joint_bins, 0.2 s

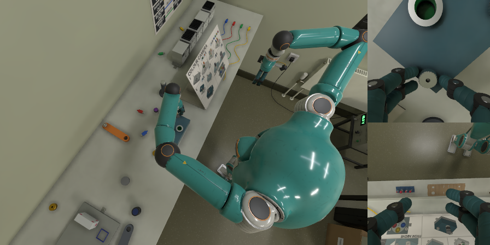R joints 106 112 -81 134 111 -88 -61, 300 -355 241, -1 0 -100, -25 97 1, 49, tips 0 -34 145, 12 33 147, -12 32 147. L joints 98 31 -81 69 -88 82 111, 551 37 90, 0 0 -100, 60 80 0, 30, tips 0 24 145, 12 -23 147, -12 -23 147. Torso joints 464. Base. Camera 250 337 969, 24 -31 -92, -77 -64 2

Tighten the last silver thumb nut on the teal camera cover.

128 128 128 128 128 128 128 101 128 128 128 128 128 128 128 128 128 128 129 128 129 128 128 218 49 128 125 128 128 131 128 128 132 128 128 128 128 128
